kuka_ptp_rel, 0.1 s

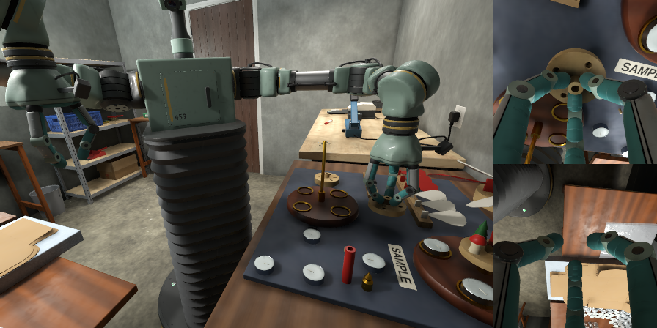R joints 117 60 -95 130 -107 118 -83, 350 -268 243, 0 0 -100, 41 -91 0, 31, tips 0 -23 146, 20 12 147, -20 12 146. L joints 88 56 -91 93 -125 105 6, 515 361 87, 1 1 -100, 100 5 1, 13, tips 0 15 146, 13 -7 146, -12 -7 146. Torso joints 345. Base. Camera 832 -74 352, -89 29 -35, 33 94 -6

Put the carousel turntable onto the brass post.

R: GRIP(30.4)
L: PTP_REL {A1 2.73, A2 0.55, A3 0.56, A4 2.48, A5 0.32, A6 3.57, A7 2.50}
L: GRIP(0.0)
